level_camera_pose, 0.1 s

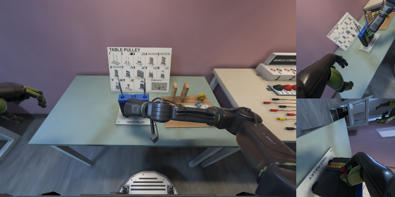R -69 461 331, -5 75 66, -100 -5 -1, 6, tips 15 33 124, 15 64 125, 6 45 63, -10 43 56, -22 42 51. L -392 306 213, 0 100 0, -43 0 -90, 53, tips 15 -13 125, 24 -80 125, 6 -81 125, -10 -40 66, -21 -40 59. Base. Head 0 49. Camera 583, 0 75 66, 100 0 0
R483615333495575566400495499006t500500500i500500500m500500500r500500500l500500500 L402576303500600500457500410053t500500500i500500500m500500500r500500500l500500500 B500500500 E500500

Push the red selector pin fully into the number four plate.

R483615333496575566400495499014t500494500i500505500m500500502r500499502l501499501 Lm500499500r500500499
